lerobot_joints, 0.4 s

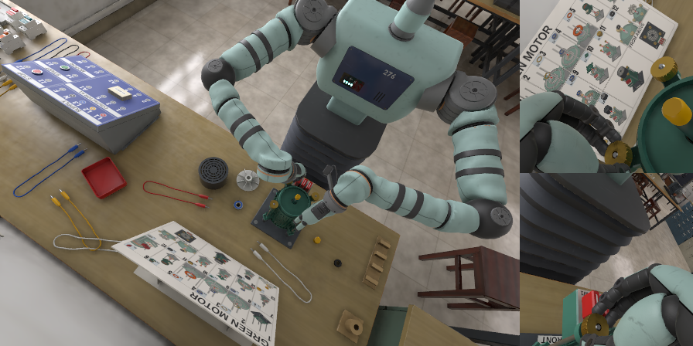R joints 69 39 -67 95 140 -96 -50, 370 -47 974, 0 0 -100, -80 60 0, 17, tips 14 25 104, 20 55 104, 5 54 104. L joints 72 46 -75 114 65 -79 91, 466 50 975, 0 0 -100, -93 38 0, 17, tips 12 -24 104, 20 -54 105, 4 -54 104. Torso joints 314. Base. Camera 748 -48 1659, -45 -11 -89, -51 85 15
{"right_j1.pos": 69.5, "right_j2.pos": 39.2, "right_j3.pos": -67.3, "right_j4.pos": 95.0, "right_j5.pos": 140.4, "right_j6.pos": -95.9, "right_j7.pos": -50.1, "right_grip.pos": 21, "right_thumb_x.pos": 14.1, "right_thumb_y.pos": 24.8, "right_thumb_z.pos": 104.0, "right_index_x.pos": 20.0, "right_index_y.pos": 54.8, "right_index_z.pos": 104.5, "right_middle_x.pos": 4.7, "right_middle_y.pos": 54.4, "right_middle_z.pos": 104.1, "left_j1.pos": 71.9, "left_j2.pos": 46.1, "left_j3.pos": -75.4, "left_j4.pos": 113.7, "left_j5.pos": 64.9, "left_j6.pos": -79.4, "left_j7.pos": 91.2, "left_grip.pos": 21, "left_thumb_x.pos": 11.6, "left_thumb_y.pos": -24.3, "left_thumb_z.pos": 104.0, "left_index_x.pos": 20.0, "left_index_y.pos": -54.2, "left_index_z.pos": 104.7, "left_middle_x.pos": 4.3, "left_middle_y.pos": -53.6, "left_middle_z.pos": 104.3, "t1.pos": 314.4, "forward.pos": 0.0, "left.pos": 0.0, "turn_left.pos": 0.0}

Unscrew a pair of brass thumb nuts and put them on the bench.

{"right_j1.pos": 69.4, "right_j2.pos": 39.2, "right_j3.pos": -67.3, "right_j4.pos": 95.2, "right_j5.pos": 140.3, "right_j6.pos": -95.6, "right_j7.pos": -49.9, "right_grip.pos": 3, "right_thumb_x.pos": 12.7, "right_thumb_y.pos": 29.7, "right_thumb_z.pos": 103.0, "right_index_x.pos": 20.0, "right_index_y.pos": 52.6, "right_index_z.pos": 104.4, "right_middle_x.pos": 4.7, "right_middle_y.pos": 52.4, "right_middle_z.pos": 104.1, "left_j1.pos": 72.1, "left_j2.pos": 46.0, "left_j3.pos": -75.4, "left_j4.pos": 113.6, "left_j5.pos": 64.9, "left_j6.pos": -79.6, "left_j7.pos": 91.3, "left_grip.pos": 4, "left_thumb_x.pos": 12.5, "left_thumb_y.pos": -29.2, "left_thumb_z.pos": 103.1, "left_index_x.pos": 19.9, "left_index_y.pos": -51.1, "left_index_z.pos": 104.7, "left_middle_x.pos": 4.3, "left_middle_y.pos": -51.5, "left_middle_z.pos": 104.3, "t1.pos": 314.4, "forward.pos": 0.1, "left.pos": 0.0, "turn_left.pos": 0.0}
